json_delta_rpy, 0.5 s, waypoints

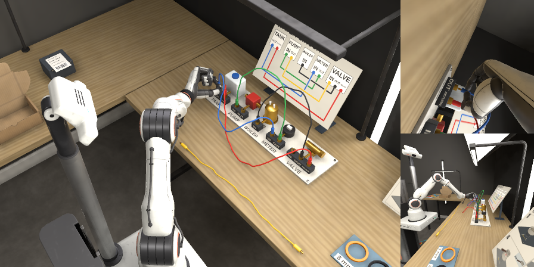R 685 520 84, 94 -26 -23, 28 96 7, 0, tips 23 53 155, 27 78 157, 9 64 89, -14 62 79, -32 59 72. Base. Camera -172 -608 1373, 36 55 -75, 81 -58 -3

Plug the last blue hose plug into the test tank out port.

{"arm": {"position": {"x": -0.7, "y": -0.2, "z": -11.1}, "rotation": {"roll": -0.1, "pitch": 0.0, "yaw": 0.0}, "thumb": {"thumb_x": 2.7, "thumb_y": 15.4, "thumb_z": -7.9}, "index": {"index_x": 2.2, "index_y": -14.9, "index_z": -8.9}, "middle": {"middle_x": 0.0, "middle_y": 0.1, "middle_z": -0.3}, "ring": {"ring_x": -0.7, "ring_y": 1.0, "ring_z": -1.8}, "little": {"little_x": 0.7, "little_y": 1.0, "little_z": -0.4}}}
